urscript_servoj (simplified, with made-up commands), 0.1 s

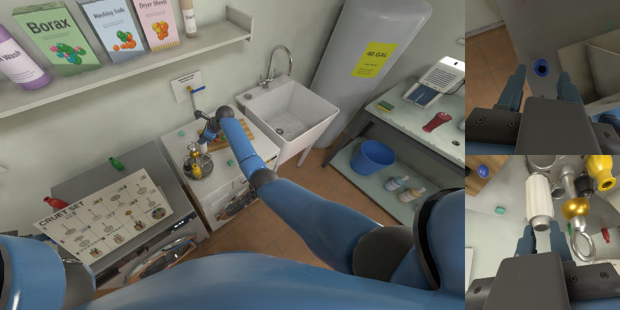R joints -20 40 60 28 -79 124, 664 100 234, 17 54 -82, -97 26 -2, 24. L joints 78 31 66 23 -91 -75, 282 748 160, 40 2 -92, 3 -100 -1, 48. Torso joints 839. Base. Camera 102 -6 903, 56 -5 -83, -8 -100 0
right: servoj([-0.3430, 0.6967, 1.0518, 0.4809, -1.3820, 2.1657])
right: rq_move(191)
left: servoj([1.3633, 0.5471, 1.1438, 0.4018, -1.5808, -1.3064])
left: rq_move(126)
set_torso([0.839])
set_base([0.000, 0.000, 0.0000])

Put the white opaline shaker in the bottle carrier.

right: servoj([-0.3584, 0.6830, 1.0260, 0.4383, -1.4000, 2.1562])
right: rq_move(251)
set_base([0.000, 0.000, 0.0001])
